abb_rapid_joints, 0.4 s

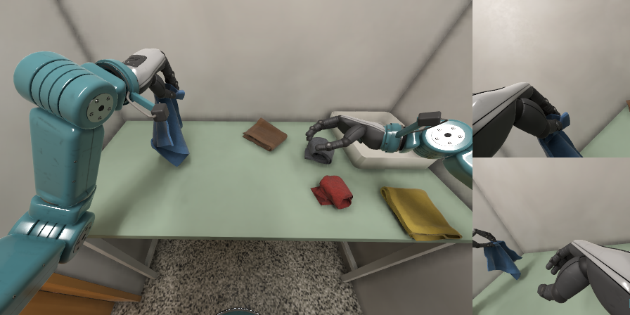R joints 26 69 -12 112 120 -41 26, 502 -237 984, -8 92 -37, 100 8 -1, 32, tips 15 23 124, 21 70 125, 4 70 125. L joints 63 17 -27 124 13 -87 29, 603 111 1086, 62 -15 -77, -75 17 -64, 3, tips 15 -35 125, 22 -52 126, 6 -53 127. Torso joints 209. Base. Head -5 46. Camera 191 -7 1263, 69 -6 -72, -9 -100 0
T_ROB_R: MoveAbsJ [26.3,69.4,-11.6,111.6,120.4,-41.3,26.4], vmax, fine, tool0;
T_ROB_R: g_MoveTo 32.2;
T_ROB_R: Set_thumb [14.9,23.2,124.1];
T_ROB_R: Set_index [20.9,70.4,125.2];
T_ROB_R: Set_middle [4.2,70.3,125.3];
T_ROB_L: MoveAbsJ [62.9,17.2,-26.6,124.1,13.5,-86.8,28.7], vmax, fine, tool0;
T_ROB_L: g_MoveTo 2.5;
T_ROB_L: Set_thumb [15.5,-34.5,124.6];
T_ROB_L: Set_index [21.7,-51.6,126.0];
T_ROB_L: Set_middle [6.5,-52.5,127.4];
Set_torso [209.2];
Set_base [0.0,0.0,0.0];
Set_head [-5.0,46.0];

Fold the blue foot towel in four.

T_ROB_R: g_MoveTo 32.3;
T_ROB_R: Set_thumb [15.0,22.9,124.1];
T_ROB_R: Set_index [20.9,70.5,125.2];
T_ROB_L: MoveAbsJ [62.8,17.2,-26.6,124.1,13.5,-86.7,28.6], vmax, fine, tool0;
T_ROB_L: g_MoveTo 0.0;
T_ROB_L: Set_thumb [19.4,-69.8,108.1];
T_ROB_L: Set_index [18.7,-27.0,113.6];
T_ROB_L: Set_middle [5.2,-37.3,119.0];
Set_base [0.1,-0.1,0.0];
